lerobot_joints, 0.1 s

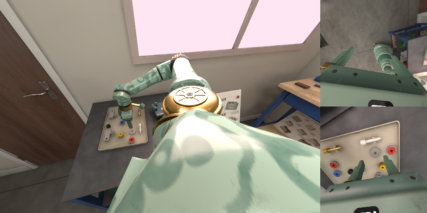R joints 82 84 -102 114 -125 82 -17, 346 -427 96, 0 0 -100, -45 89 0, 56. L joints 134 52 -111 88 158 -127 79, 467 334 424, 1 0 -100, 0 -100 0, 110. Torso joints 403. Base. Head -74 42. Camera 67 -80 596, 20 -71 -67, -96 -27 0
{"right_j1.pos": 82.5, "right_j2.pos": 83.5, "right_j3.pos": -102.4, "right_j4.pos": 114.3, "right_j5.pos": -125.1, "right_j6.pos": 81.7, "right_j7.pos": -16.9, "right_grip.pos": 51, "left_j1.pos": 134.2, "left_j2.pos": 51.5, "left_j3.pos": -111.5, "left_j4.pos": 88.0, "left_j5.pos": 158.2, "left_j6.pos": -126.6, "left_j7.pos": 79.1, "left_grip.pos": 100, "t1.pos": 403.0, "forward.pos": 0.0, "left.pos": 0.0, "turn_left.pos": 0.0, "pan.pos": -74.5, "tilt.pos": 42.4}

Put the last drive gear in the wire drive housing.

{"right_j1.pos": 79.0, "right_j2.pos": 80.9, "right_j3.pos": -103.5, "right_j4.pos": 112.5, "right_j5.pos": -125.7, "right_j6.pos": 76.3, "right_j7.pos": -12.6, "right_grip.pos": 51, "left_j1.pos": 134.3, "left_j2.pos": 51.6, "left_j3.pos": -111.5, "left_j4.pos": 88.2, "left_j5.pos": 158.3, "left_j6.pos": -126.6, "left_j7.pos": 79.1, "left_grip.pos": 100, "t1.pos": 403.0, "forward.pos": 0.1, "left.pos": 0.0, "turn_left.pos": 0.0, "pan.pos": -74.5, "tilt.pos": 42.4}
